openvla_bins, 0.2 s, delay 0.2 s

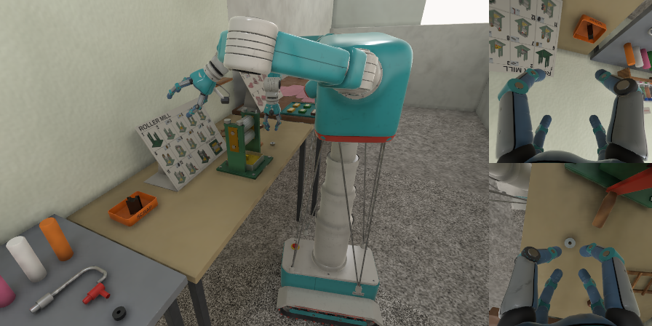R 142 -183 1347, 5 87 49, -61 -36 71, 40, tips 0 -27 123, 27 0 123, 0 27 123, -27 0 123. L -197 -200 859, -73 55 40, 40 82 -40, 96, tips 0 55 123, 55 0 123, 0 -55 123, -55 0 123. Base. Camera 619, -6 -87 -49

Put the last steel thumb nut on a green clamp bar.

130 143 138 126 107 116 82 128 128 128 128 128 128 128 128 128 128 128 128 128 128 128 128 128 128 195 128 128 128 128 128 128 128 128 128 128 128 128 128 128 128
